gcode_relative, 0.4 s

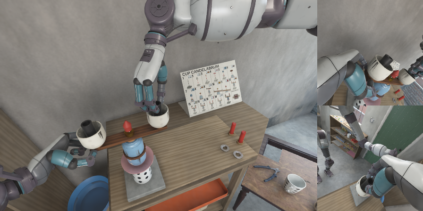R 691 -40 394, -4 -3 -100, -37 93 -1, 22, tips 21 37 153, 34 79 154, 9 79 154. L 749 165 291, -25 -89 -37, -96 27 0, 19, tips 24 -30 133, 25 -85 136, 9 -55 78. Camera 374 142 652, 69 -41 -59, -57 -81 -10

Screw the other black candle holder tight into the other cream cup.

T1 G91 G1 X-0.2 Y-0.2 Z-0.8 A-1.1 B-0.8 C-34.5 S7.1
T1 M100 (index) -0.3 -1.0 -0.3
T2 G91 G1 X0.0 Y-0.3 Z0.0 A0.0 B0.0 C0.0 S4.6
